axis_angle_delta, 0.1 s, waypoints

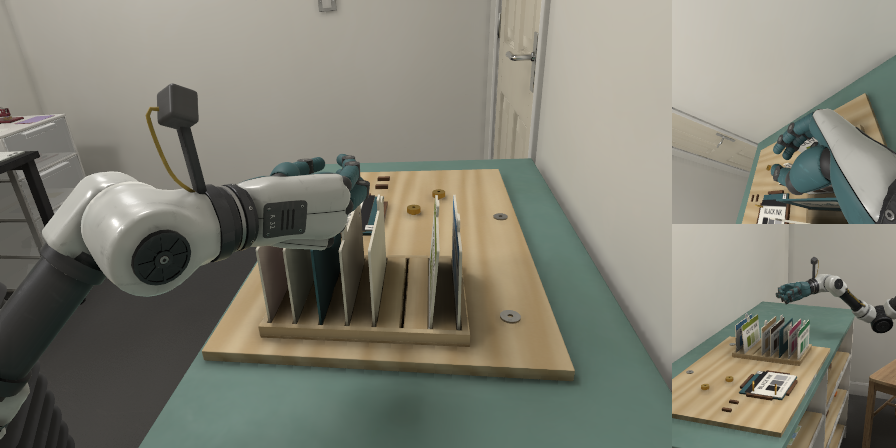R 635 -251 237, 53 85 -3, 83 -53 -18, 12, tips 15 34 124, 23 60 125, 6 61 125, -10 41 66, -21 39 60. Base. Camera 478 -728 404, 29 86 -43, 93 -35 -9

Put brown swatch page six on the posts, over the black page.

position: -1.3 -2.7 -1.9; rotation: -0.37 -0.92 0.12 7.6; gripper: 1.2; thumb: 0.0 0.0 0.0; middle: 0.0 0.0 0.0; ring: 0.0 0.0 0.0; little: 0.0 0.0 0.0
base: 0.0 0.0 0.0
